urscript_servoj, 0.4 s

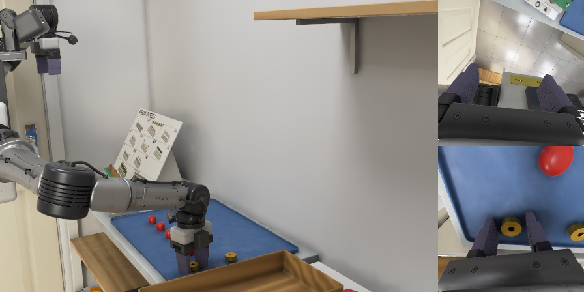R joints 102 92 -118 103 86 -74 -85, 370 -574 22, 0 0 -100, 99 12 0, 46. L joints 132 38 -78 112 138 -109 86, 309 140 468, 0 0 -100, 0 -100 0, 94. Torso joints 291. Base. Camera -292 -1592 596, 58 78 -22, 80 -60 -3
servoj([1.7719, 1.6014, -2.0640, 1.8003, 1.4981, -1.2869, -1.4789]) # right
rq_move(131) # right
servoj([2.3069, 0.6588, -1.3580, 1.9540, 2.4036, -1.8956, 1.5066]) # left
rq_move(0) # left
set_torso([0.291])
set_base([0.000, 0.000, 0.0000])

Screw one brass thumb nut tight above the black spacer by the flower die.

servoj([1.7706, 1.6008, -2.0642, 1.8003, 1.4974, -1.2842, -1.4784]) # right
rq_move(240) # right
